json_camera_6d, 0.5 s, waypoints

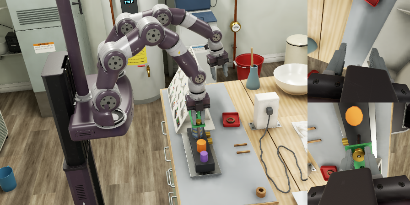R 191 77 1603, 10 84 54, -99 13 -2, 25. L 331 -136 1883, 21 82 54, -95 30 -9, 51. Base. Camera 1131, -9 -84 -54
{"right": {"position": [0.191, 0.077, 1.603], "rotation": [0.086, 0.533, -0.841, -0.992, 0.128, -0.020], "gripper": 0.025}, "left": {"position": [0.331, -0.136, 1.883], "rotation": [0.235, 0.492, -0.838, -0.949, 0.301, -0.090], "gripper": 0.051}, "base": [0.000, 0.000, 0.000]}

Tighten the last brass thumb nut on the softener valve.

{"right": {"position": [0.191, 0.077, 1.603], "rotation": [0.095, 0.532, -0.841, -0.991, 0.131, -0.028], "gripper": 0.040}, "left": {"position": [0.331, -0.136, 1.883], "rotation": [0.235, 0.492, -0.838, -0.949, 0.301, -0.090], "gripper": 0.051}, "base": [0.000, 0.000, 0.000]}
